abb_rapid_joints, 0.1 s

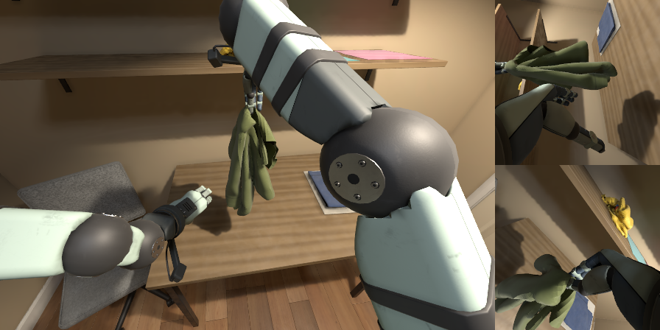R joints 145 -14 30 35 60 -61 -33, 593 -51 1342, 0 0 -100, 100 -1 0, 0, tips 13 29 105, 18 43 106, 4 40 106, -10 38 103. L joints 146 34 58 143 53 33 -43, 457 108 1126, 59 23 -78, -62 74 -24, 81, tips 13 10 103, 18 -89 104, 3 -89 105, -11 -90 102. Torso joints 768. Base. Head -5 38. Camera 141 -5 1514, 78 -7 -62, -8 -100 0
T_ROB_R: MoveAbsJ [145.4,-13.7,30.4,35.4,59.5,-60.9,-32.7], vmax, fine, tool0;
T_ROB_R: g_MoveTo 0.0;
T_ROB_R: Set_thumb [13.0,29.5,105.5];
T_ROB_R: Set_index [18.1,43.2,105.8];
T_ROB_R: Set_middle [3.9,39.9,105.6];
T_ROB_R: Set_ring [-10.4,37.7,102.5];
T_ROB_L: MoveAbsJ [146.1,33.5,57.8,143.0,53.2,32.7,-43.4], vmax, fine, tool0;
T_ROB_L: g_MoveTo 80.6;
T_ROB_L: Set_thumb [12.6,10.3,103.3];
T_ROB_L: Set_index [17.7,-89.0,104.3];
T_ROB_L: Set_middle [3.4,-89.5,105.3];
T_ROB_L: Set_ring [-10.6,-90.1,102.1];
Set_torso [767.9];
Set_base [0.0,0.0,0.0];
Set_head [-4.9,37.9];

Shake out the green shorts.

T_ROB_R: MoveAbsJ [145.4,-13.7,30.6,35.5,59.7,-60.7,-32.7], vmax, fine, tool0;
T_ROB_R: Set_thumb [16.9,65.7,85.9];
T_ROB_R: Set_index [15.0,21.6,94.6];
T_ROB_R: Set_middle [4.3,29.5,99.5];
T_ROB_R: Set_ring [-10.4,37.6,102.5];
T_ROB_L: MoveAbsJ [139.6,33.6,59.6,144.1,52.4,40.1,-51.1], vmax, fine, tool0;
Set_torso [768.9];
Set_base [0.0,0.1,0.0];
